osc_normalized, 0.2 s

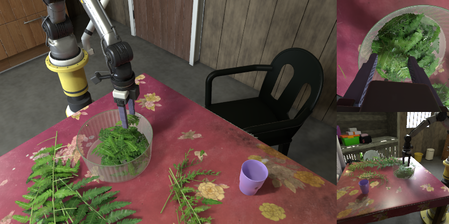R 478 -67 140, 0 1 -100, 48 -88 0, 51. Camera 999 -436 768, -49 53 -69, 73 69 0

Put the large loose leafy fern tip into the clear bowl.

[-0.028, -0.206, -0.108, -0.003, 0.008, 0.025, -0.17]
